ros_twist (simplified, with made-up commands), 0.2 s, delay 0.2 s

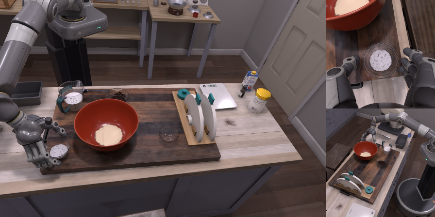R 639 -455 75, 37 34 -87, 68 -74 0, 117, tips 0 -71 176, 30 69 178, 0 69 178, -30 69 178. Base. Camera 1213 -575 852, -41 56 -72, 72 68 12

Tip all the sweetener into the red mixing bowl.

twist: {linear: {x: 0.000, y: 0.000, z: 0.000}, angular: {x: 0.00, y: 0.00, z: 0.00}}
gripper: {position: 0.095}
thumb: {thumb_x: 0.000, thumb_y: 0.048, thumb_z: 0.000}
index: {index_x: 0.000, index_y: -0.049, index_z: 0.000}
middle: {middle_x: 0.000, middle_y: -0.049, middle_z: 0.000}
ring: {ring_x: 0.000, ring_y: -0.049, ring_z: 0.000}
cmd_vel: {linear: {x: 0.000, y: 0.000}, angular: {z: 0.00}}
